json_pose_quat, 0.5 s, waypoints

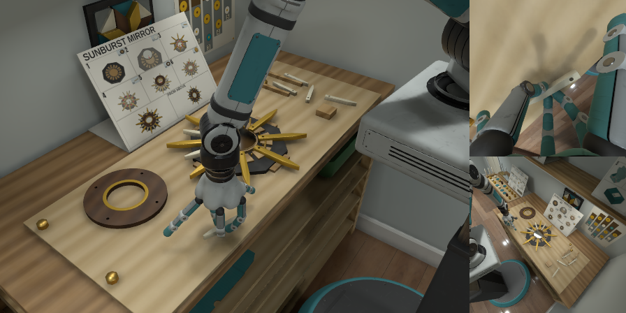R 355 377 48, 0 0 -100, -98 18 0, 14, tips 0 -12 148, 113 -37 129, 9 14 148, -9 14 149, -113 -37 129. Base. Camera -102 817 743, 54 -57 -62, -72 -69 1
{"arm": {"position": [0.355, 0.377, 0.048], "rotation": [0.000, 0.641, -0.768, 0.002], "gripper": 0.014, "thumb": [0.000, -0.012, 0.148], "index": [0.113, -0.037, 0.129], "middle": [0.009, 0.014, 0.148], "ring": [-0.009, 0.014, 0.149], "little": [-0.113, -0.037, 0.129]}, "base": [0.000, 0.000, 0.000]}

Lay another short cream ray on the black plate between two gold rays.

{"arm": {"position": [0.452, 0.285, 0.089], "rotation": [-0.001, 0.420, -0.907, 0.000], "gripper": 0.000, "thumb": [0.000, -0.009, 0.146], "middle": [0.009, 0.012, 0.147], "ring": [-0.009, 0.012, 0.147]}}
